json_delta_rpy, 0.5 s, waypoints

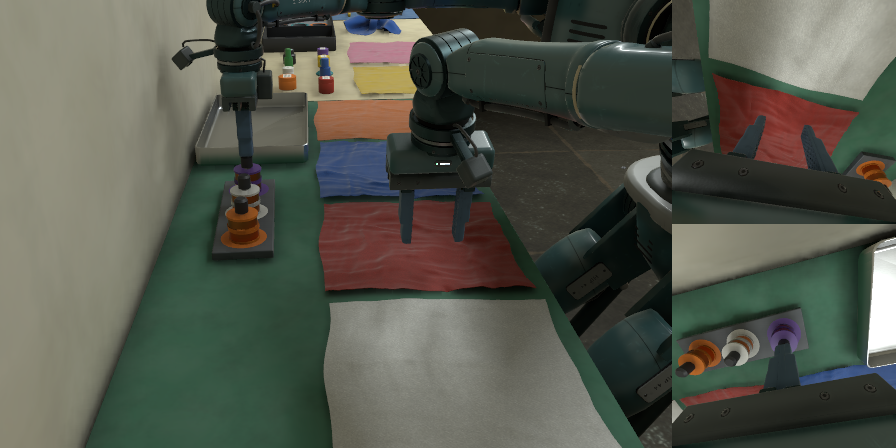R 577 -59 84, 0 0 -100, 0 -100 0, 0. L 338 210 73, 0 -17 -99, 100 1 0, 50. Base. Camera 476 938 449, -3 -89 -45, -100 4 -1

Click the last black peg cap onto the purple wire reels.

{"right": {"position": {"x": 0.0, "y": -0.2, "z": 3.2}, "rotation": {"roll": 0.0, "pitch": 0.1, "yaw": 0.0}, "grip": 0.25}, "left": {"position": {"x": 0.5, "y": -0.2, "z": 0.3}, "rotation": {"roll": 0.0, "pitch": 0.2, "yaw": -0.7}}, "base": {"forward": 0.7, "left": -0.2, "turn_left": 0.0}}
